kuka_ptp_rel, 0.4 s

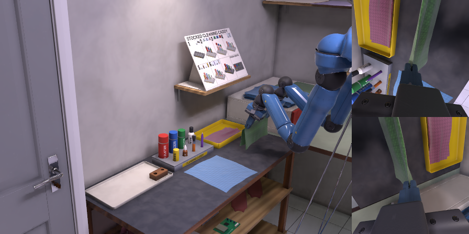R joints -5 9 119 -2 -106 -86, 530 -181 163, 39 0 -92, 92 1 39, 2. L joints -28 15 111 -11 -105 -67, 530 27 162, 39 0 -92, -92 -1 -39, 2. Torso joints 688. Base. Camera -414 1703 938, 61 -71 -36, -76 -66 0

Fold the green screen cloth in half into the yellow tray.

R: PTP_REL {A1 0.00, A2 0.25, A3 -1.97, A4 -0.95, A5 10.76, A6 0.16}
R: GRIP(0.0)
L: PTP_REL {A1 0.36, A2 0.02, A3 -1.84, A4 -3.49, A5 10.56, A6 -0.50}
L: GRIP(0.0)
